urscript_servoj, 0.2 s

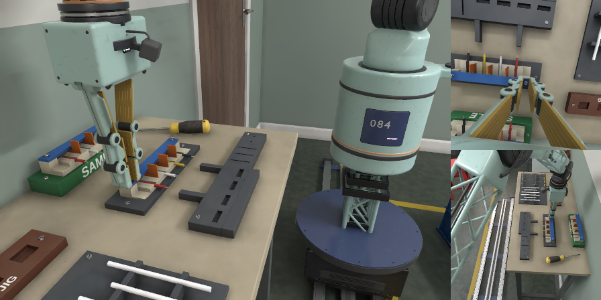R joints 34 48 83 0 48 58, 772 -506 57, 0 0 -100, 100 -4 0, 14. Torso joints 66. Base. Camera 1170 -202 336, -85 -27 -46, -29 96 -2
servoj([0.5982, 0.8428, 1.4506, -0.0008, 0.8458, 1.0164])
rq_move(235)
set_torso([0.066])
set_base([0.000, 0.000, 0.0000])

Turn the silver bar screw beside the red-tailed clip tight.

servoj([0.5986, 0.8421, 1.4523, 0.0002, 0.8449, 0.6584])
